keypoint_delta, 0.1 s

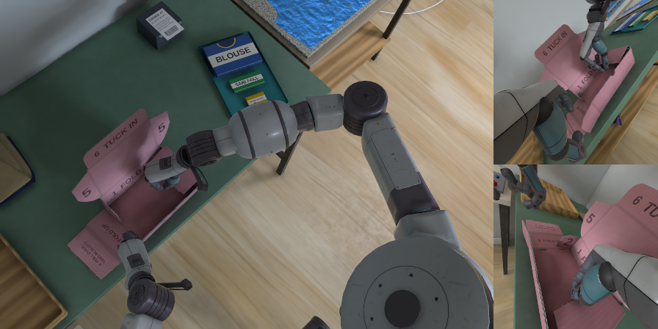R -89 1450 544, 0 100 0, -100 0 -4, 0, tips 21 48 153, 25 67 156, 9 54 92. L -155 1403 302, -20 97 9, 40 17 -90, 29, tips 24 -24 135, 25 -92 137, 8 -54 93. Base. Camera 1509, 11 91 39, 99 -11 0

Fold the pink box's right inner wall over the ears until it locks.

R500501501500500499500500499t500503499i501496499m500500500 L502498535461490501487496491t500496498i501505498m500500500 B500500500
